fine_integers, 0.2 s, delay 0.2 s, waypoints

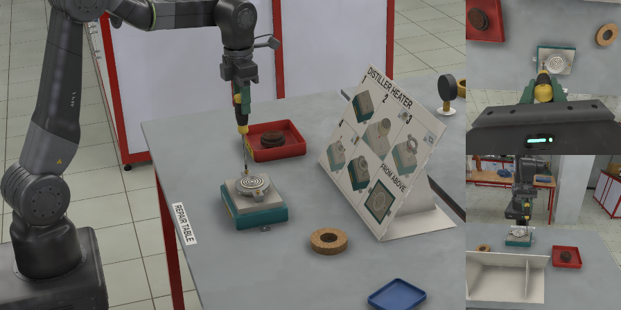R 566 130 259, 0 0 -100, 13 -99 0, 31. Base. Camera 162 -1527 1007, 19 87 -46, 96 -25 -7
56599,12969,25867,31348,2014,-58,3099,0,0,0

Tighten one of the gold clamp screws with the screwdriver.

56470,12830,24736,31025,-4768,-139,0,13,44,0
